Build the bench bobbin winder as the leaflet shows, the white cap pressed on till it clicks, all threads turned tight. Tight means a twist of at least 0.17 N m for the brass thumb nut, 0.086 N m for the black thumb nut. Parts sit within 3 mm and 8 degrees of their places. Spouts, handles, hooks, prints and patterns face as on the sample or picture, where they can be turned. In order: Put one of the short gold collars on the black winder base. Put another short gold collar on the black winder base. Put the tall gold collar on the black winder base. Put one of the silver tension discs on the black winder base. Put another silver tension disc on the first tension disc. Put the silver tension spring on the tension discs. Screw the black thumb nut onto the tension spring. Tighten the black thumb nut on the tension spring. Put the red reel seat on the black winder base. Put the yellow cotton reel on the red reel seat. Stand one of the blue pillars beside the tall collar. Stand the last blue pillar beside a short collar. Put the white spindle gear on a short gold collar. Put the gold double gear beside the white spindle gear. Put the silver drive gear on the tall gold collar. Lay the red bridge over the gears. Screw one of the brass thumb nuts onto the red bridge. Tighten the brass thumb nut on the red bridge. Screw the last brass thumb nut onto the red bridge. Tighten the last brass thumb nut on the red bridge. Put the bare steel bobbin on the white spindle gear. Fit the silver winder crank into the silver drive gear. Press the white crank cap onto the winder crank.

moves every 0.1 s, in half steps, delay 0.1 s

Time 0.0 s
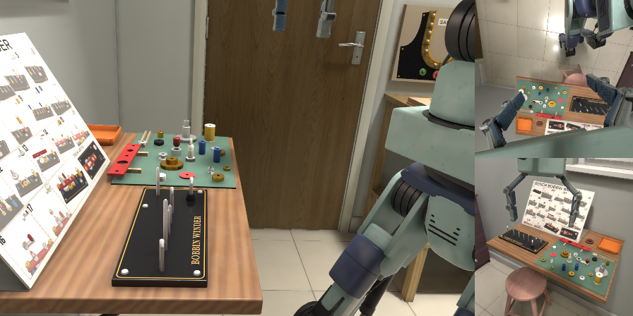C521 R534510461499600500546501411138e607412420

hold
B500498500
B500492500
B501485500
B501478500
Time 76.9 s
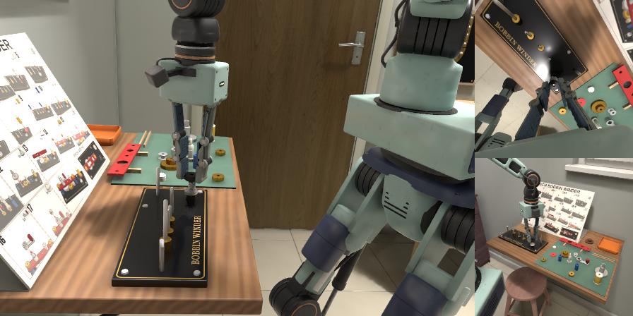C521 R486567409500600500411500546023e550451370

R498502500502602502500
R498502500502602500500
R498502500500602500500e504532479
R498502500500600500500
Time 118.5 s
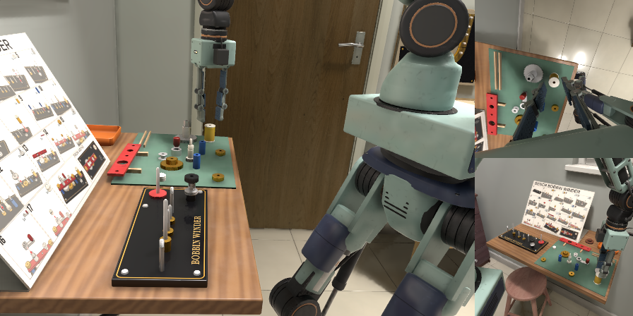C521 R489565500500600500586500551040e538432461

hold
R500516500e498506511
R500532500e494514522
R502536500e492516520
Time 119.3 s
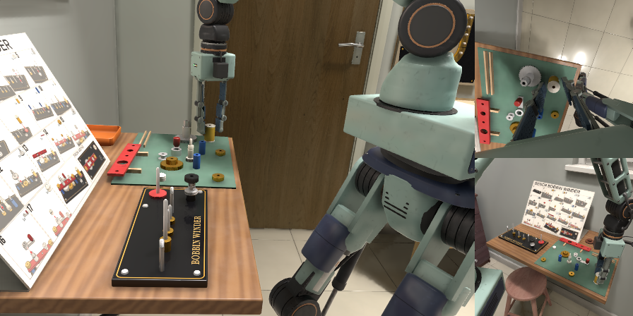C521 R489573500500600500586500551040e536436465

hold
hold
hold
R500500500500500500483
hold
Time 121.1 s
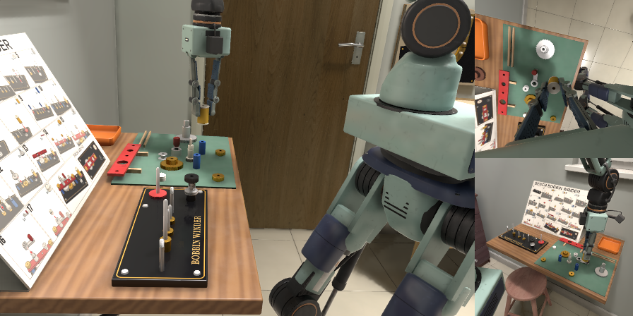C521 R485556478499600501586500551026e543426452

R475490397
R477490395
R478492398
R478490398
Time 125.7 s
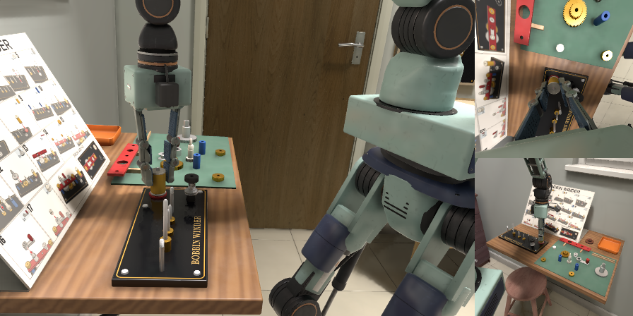C521 R470571411500600500586500551026e529436423

hold
hold
R500498500
R500488500
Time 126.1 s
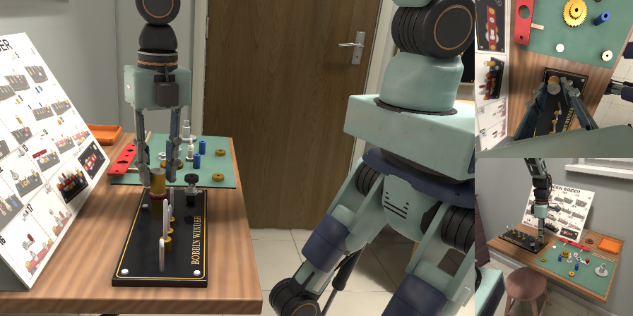C521 R470571411500600500586500551034e529436423

R500476500
R500460500500502500500
R503450505500504500500
R509454525500510500500
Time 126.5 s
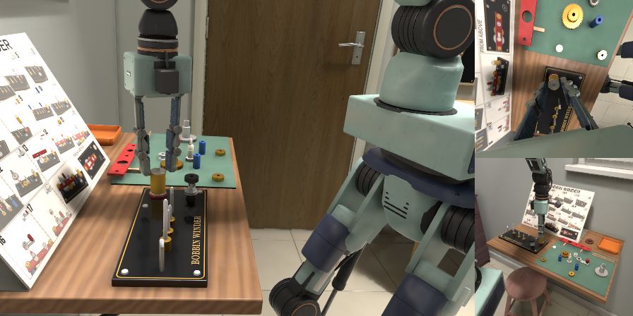C521 R470564412499600500587501550034e532433423

R517468545500518500500
R526484568500522500500
R531496585500524500500
R535504591500526498500
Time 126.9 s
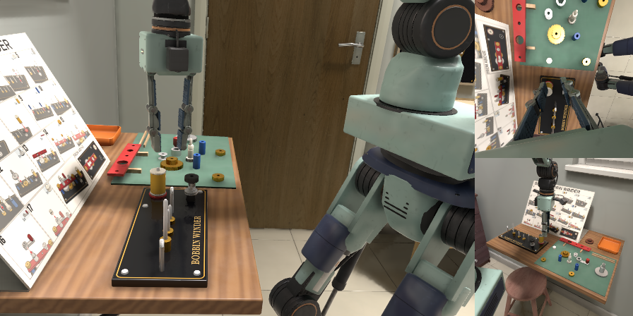C521 R475558423499600500593501538034e538428427

R533512591502528498500
R532520587502528500500
R530524578500524500500
R524530560500520500500
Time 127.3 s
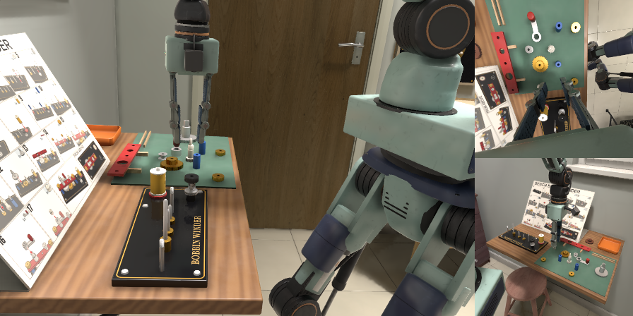C521 R482561443499600500598501518034e541426434

R517534544502516500500
R506528521502512500500
R502520508
R500510502500502500500
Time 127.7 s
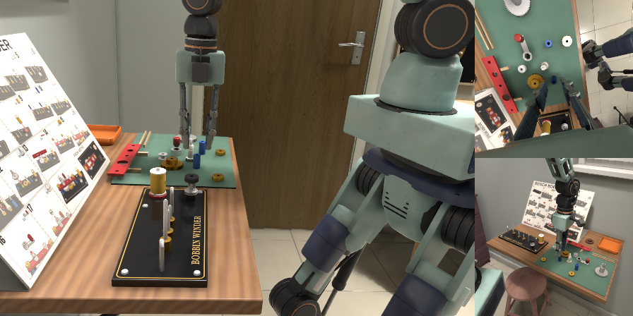C521 R484567451499600500600501507034e538428438

hold
hold
R500516498500500500494
R500530498
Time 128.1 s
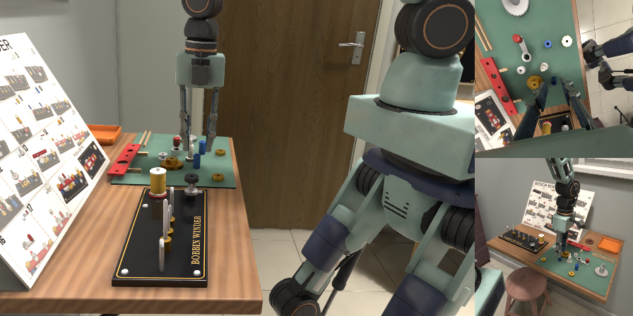C521 R484569451499600500600501507034e537429439

R500532500
R500526500
R500518500
R500512500
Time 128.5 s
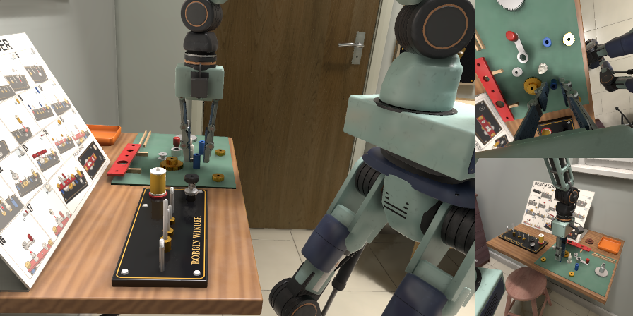C521 R484575451500600500600500506028e533432439

R500506500
hold
hold
R500500500500500500481
hold
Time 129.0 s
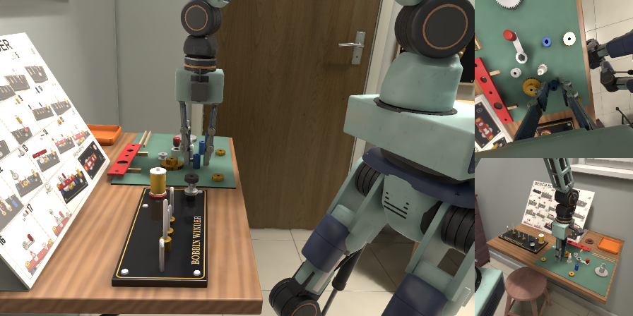C521 R484576451499600500600501506028e532433440

hold
hold
hold
hold
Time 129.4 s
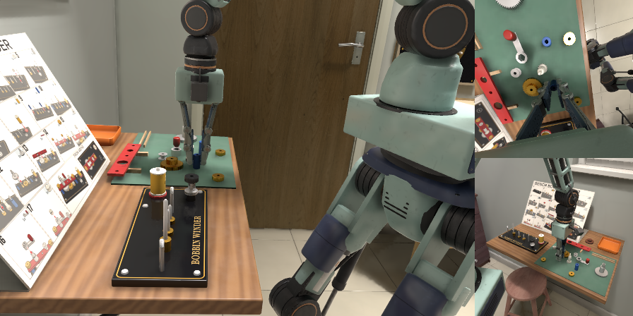C521 R484576451499600500600501506015e532433440

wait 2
R500486500
R500468498
R501440494e539468480
R501418484
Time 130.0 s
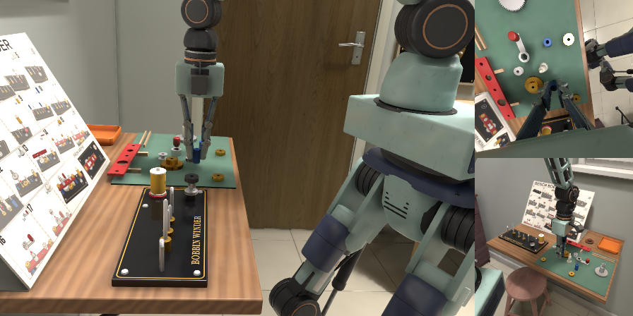C521 R485571451499600500600501506015e534431439

R499408464
R497412444
R496434421
R495460403
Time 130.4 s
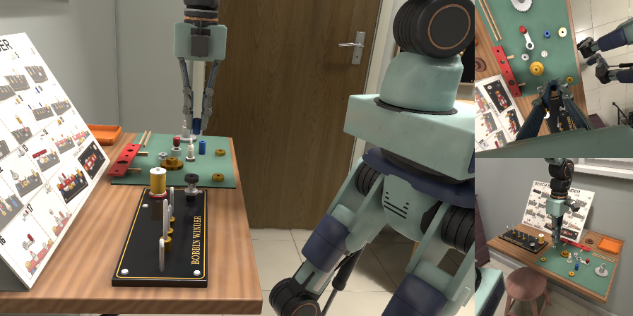C521 R484552441499600500600501506015e547422434

R493482393
R494496389
R494500387
R494500389500500500500
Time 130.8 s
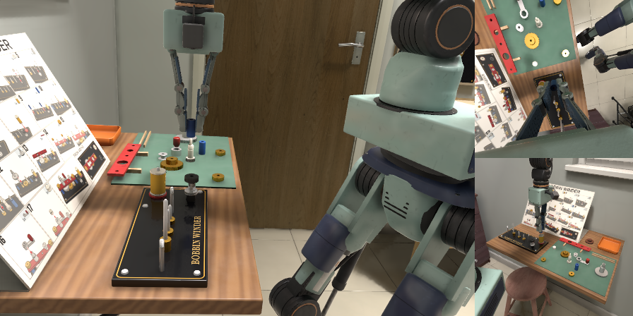C521 R483549418500600500600500506015e550421426

R494502389
R494502389
R494500389
R494500389
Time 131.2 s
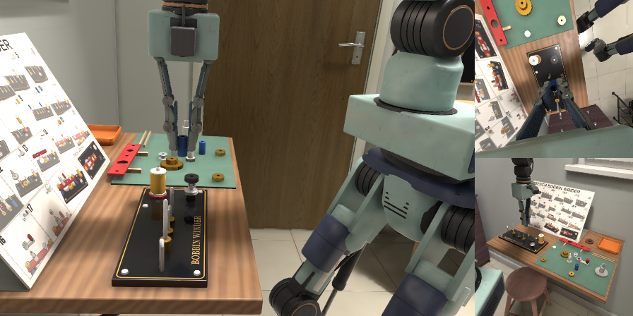C521 R482549393500600501600500506015e548424417

R494502389
R494508391
R494518397
R494528407
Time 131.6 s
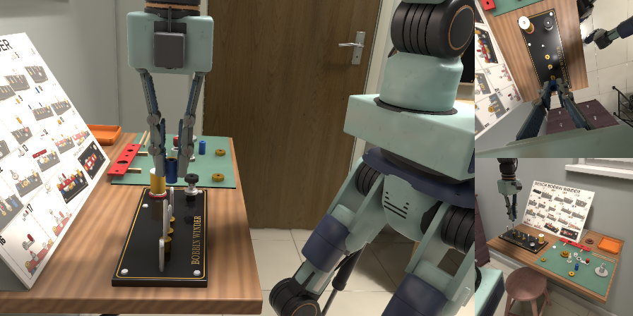C521 R481550369500600501600500506015e544429406

R496542438
R500550467
R500542488
R500528498
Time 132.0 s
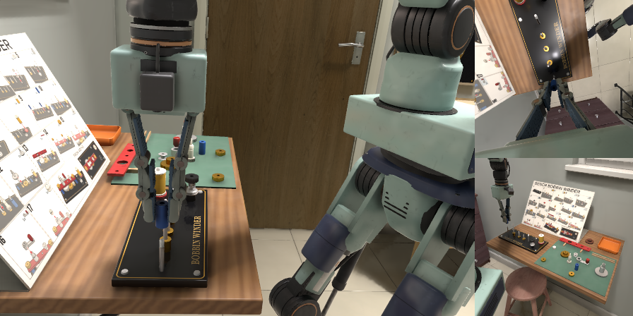C521 R481559357500600500600500506015e539436397

R500512502e500504492
hold
hold
hold
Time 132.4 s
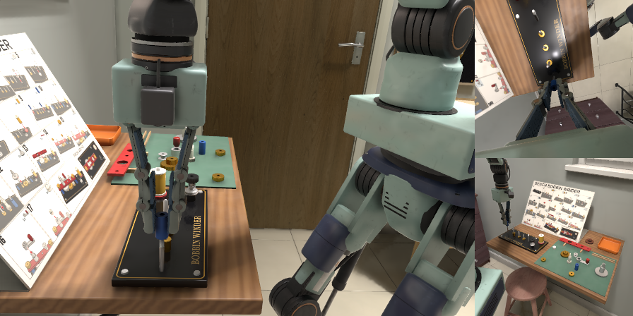C521 R481561357500600500600500506015e539438396

R500500500
R500502500
R500504500
R500506500
R500508500
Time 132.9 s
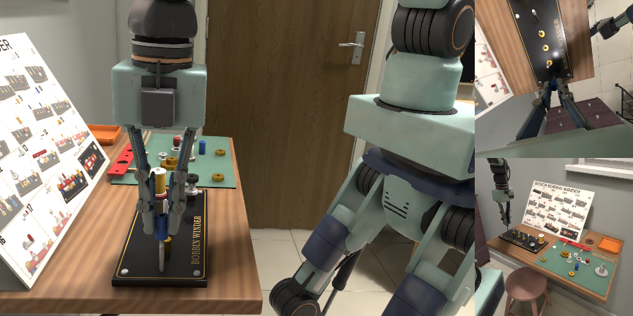C521 R481562357500600500600500506015e539438396

R500510500
R500512500
R500510500
R500510500
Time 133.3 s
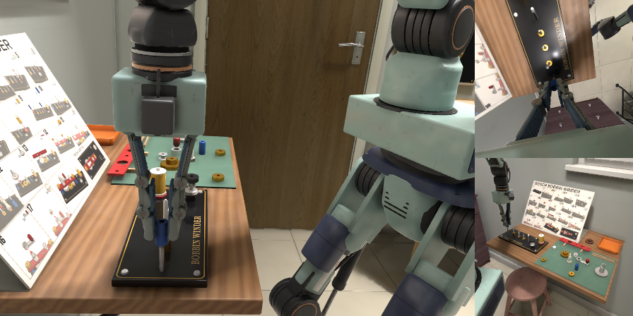C521 R481564357500600500600500506015e538439395

R500510500
R500510500
R500512500
R500510500
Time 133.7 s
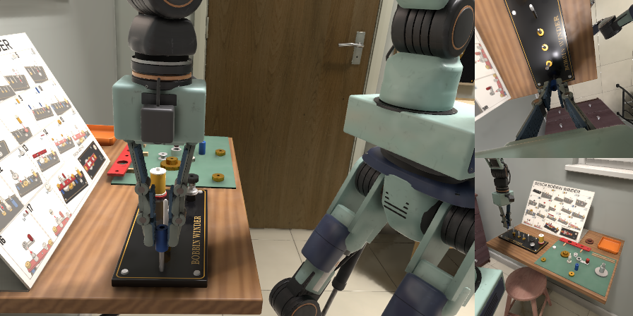C521 R481567357500600500600500506015e537440395

R500510500
R500510500
R500510500
R500510500
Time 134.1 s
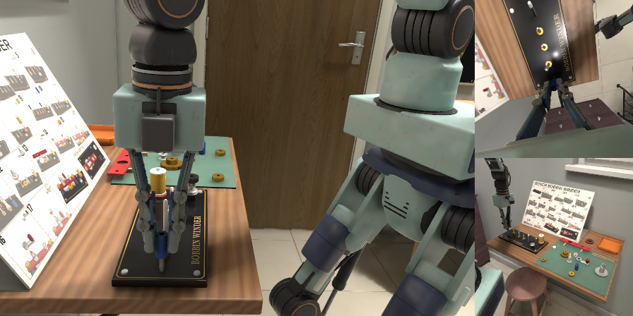C521 R481569357500600500600500506015e536441394

R500510500
R500510500
R500510500
R500510500
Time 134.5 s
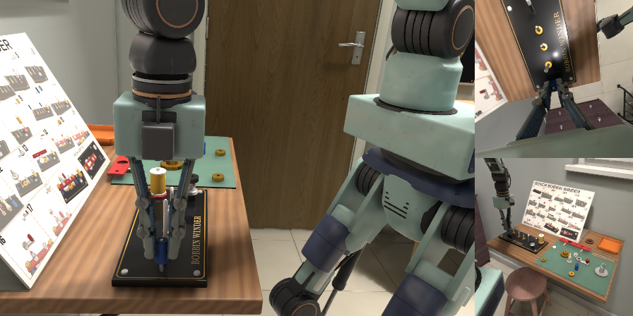C521 R481571357500600500600500506015e535442393

R498510500
R498510500
R500510500
R500510500
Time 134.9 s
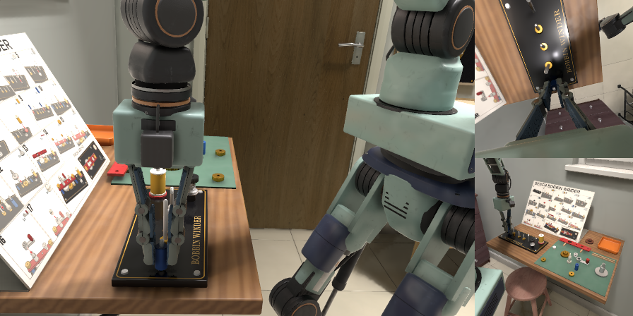C521 R481573357500600500600500506015e534443393

hold
R500502500
hold
hold
R500500500500500500514
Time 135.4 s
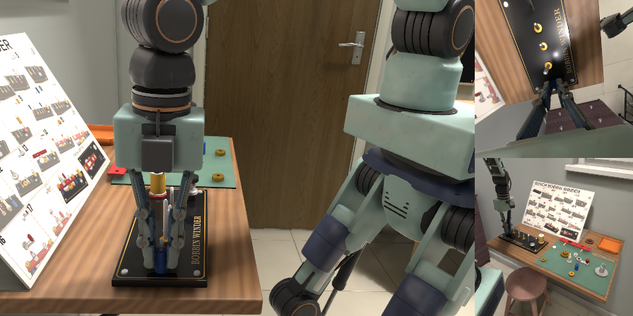C521 R481574357500600500600500506015e534444393

hold
hold
hold
R500494500
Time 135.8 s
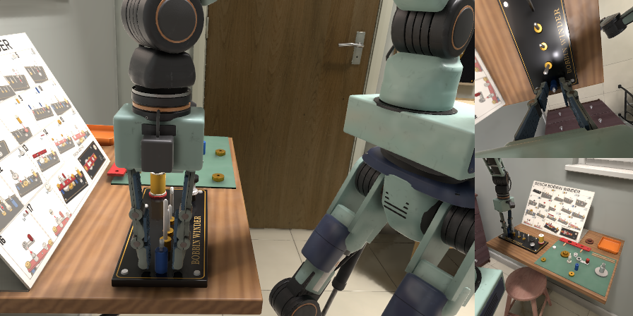C521 R481574357500600500600500506029e534444393

R500480500
R500460500
R500436500
R501426504500498500500
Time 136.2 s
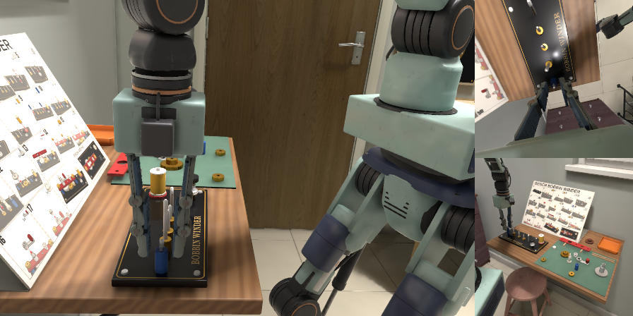C521 R481568357500600500600500506029e535441394

R500432510500496500500
R502444530500492500500
R504458560500486500500
R505474587500480498500
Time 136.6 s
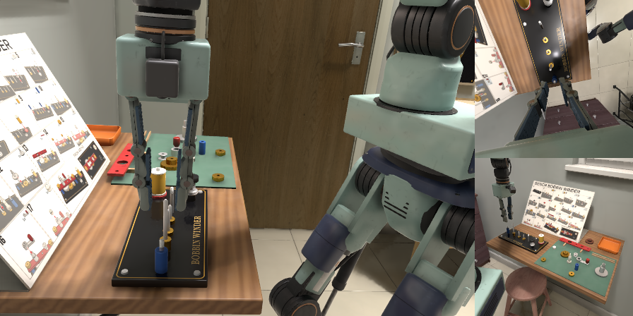C521 R481554362499600500599501511029e541434400

R504486601502480498500
R505494605502480500500
R508496609500478500500
R508498609500478498500
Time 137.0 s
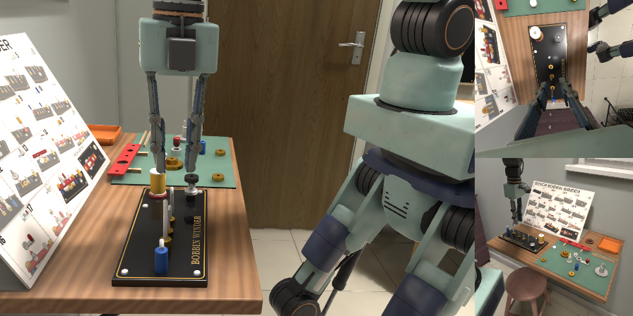C521 R482551384499600500596501527029e544427412

R505500607502480500500
R505502605502480500500
R507500607502478500500
R507500607500478500500
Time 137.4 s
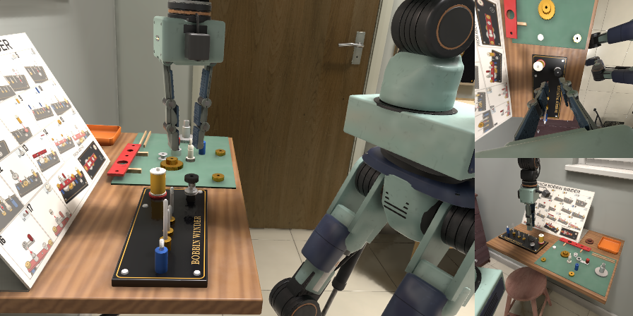C521 R483551408499600500591501542029e547423423

R505498607500480500500
R506500609502480500500
R505500607502478500500
R507500605502478500500e502498532
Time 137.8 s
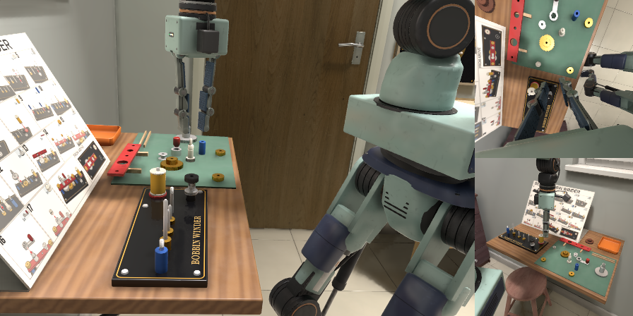C521 R484551431499600500583501556029e549421433

R505498607502478500500e502500532
R505502607500478500500e497504537
R505510607500478500500
R506524599502480500500
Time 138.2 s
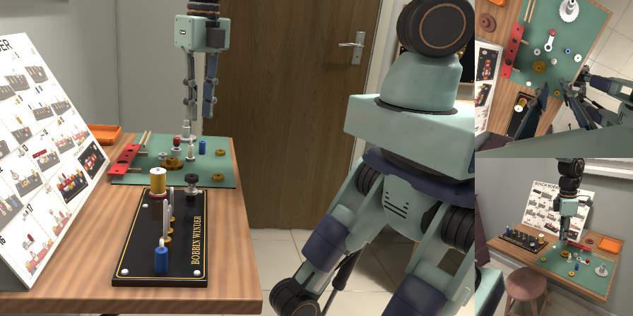C521 R485551455499600499573501569029e549421441

R506544589502480500500
R504556569502482500500
R502562540502484502500e469530541
R499550516502488502500e479524537
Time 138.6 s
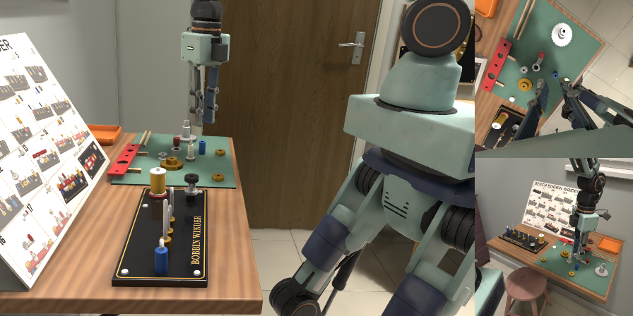C521 R486561473500600500562500578029e543426451

R499534506500494500500e487516525
R498518502500496500500e493508514
R500508500
hold
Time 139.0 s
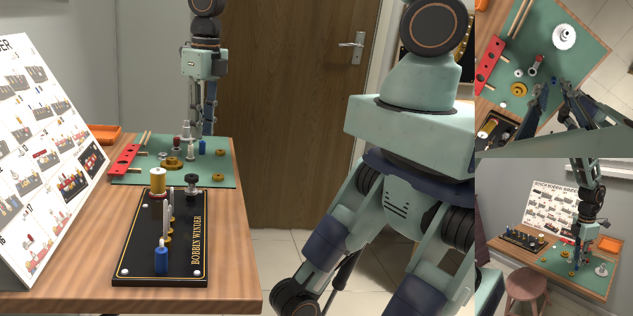C521 R486568474500600500558500582029e539430457

hold
hold
R500514500
R502530500e489514518
R500532498e488516521
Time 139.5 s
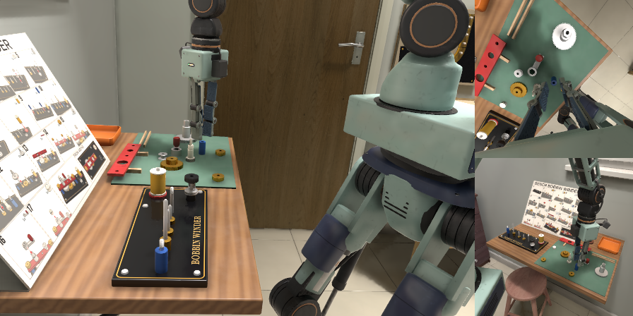C521 R486569474500600500558500582029e539431458

R500526500
R500520500500500502500
R500514500
R500506500
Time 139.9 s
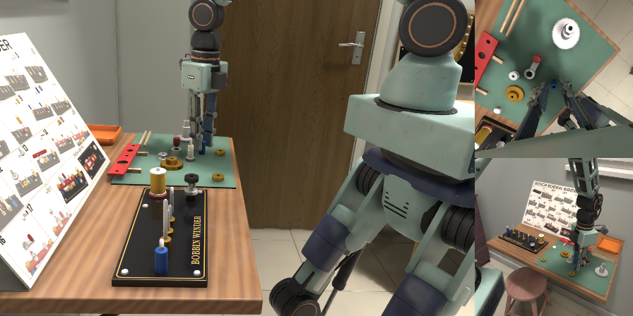C521 R486575474500600500558500582029e536434461

hold
hold
R500500500500500500481
hold
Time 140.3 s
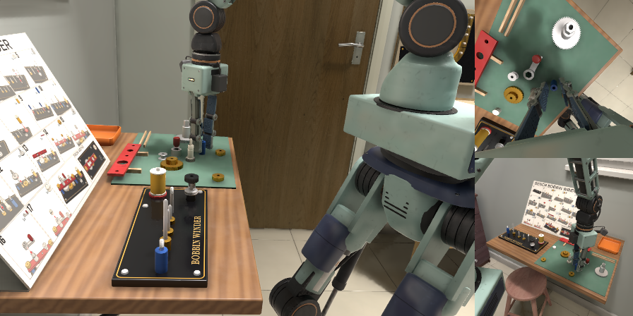C521 R486576474499600500558500582029e535434461

hold
hold
hold
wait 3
R500488500
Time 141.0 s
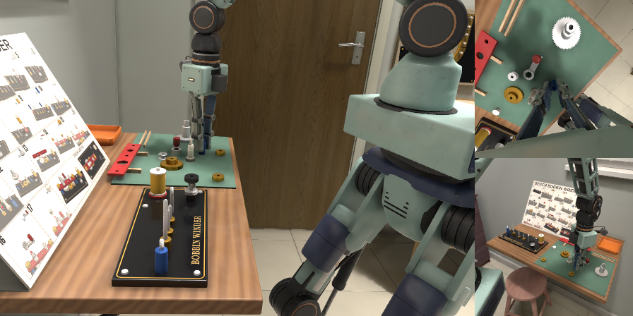C521 R486576474499600500558500582015e535434461

R500472500
R500452500500502500500
R501440496500506498500
R500438478500512498500
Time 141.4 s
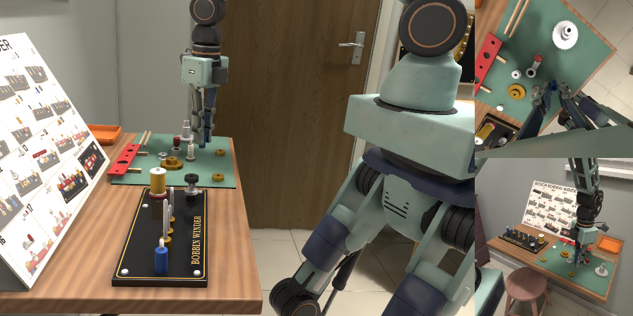C521 R486570474499600501558500581015e539431460

R495446454500520500500
R491460426500526500500
R490474408500530500500
R490484400500530498500
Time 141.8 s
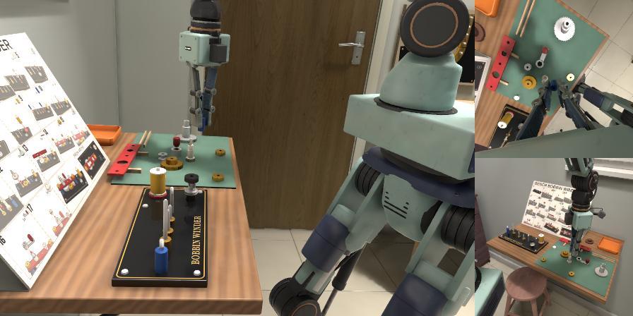C521 R485559464499600500569500572015e545425452

R490492400498530498500
R488494398498530500500
R490494398500530500500
R490496398500530500500
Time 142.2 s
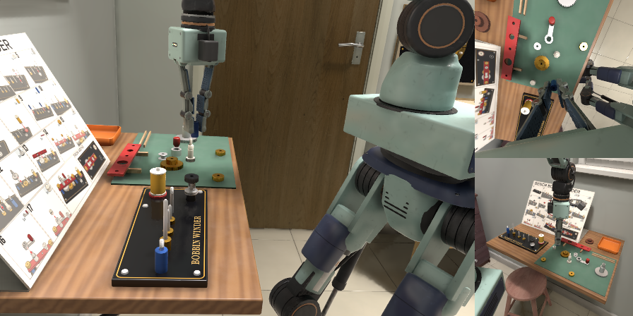C521 R483556442500600500584500555015e545423441

R488496398498532500500
R488496398498532500500
R488496398498532500500
R490502400500530500500
